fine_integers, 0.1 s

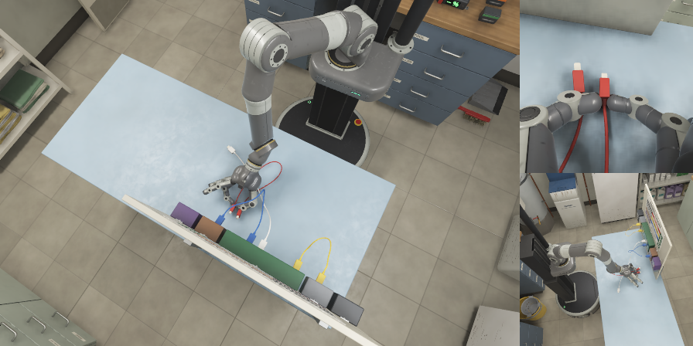R 688 -150 14, 80 -10 -59, -3 -99 12, 6, tips 0 -18 158, 30 117 163, 0 11 160, -30 122 160. Base. Camera 822 112 1162, -25 -19 -95, -46 88 -6
68811,-15037,1352,27003,420,13516,566,0,-1791,15818,3034,11704,16304,0,1105,16005,-3034,12193,15952,0,0,0

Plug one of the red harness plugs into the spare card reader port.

68905,-14932,1224,27045,495,13657,0,0,-1155,15484,3034,10913,16848,0,150,15490,-3034,11460,16596,7,0,0
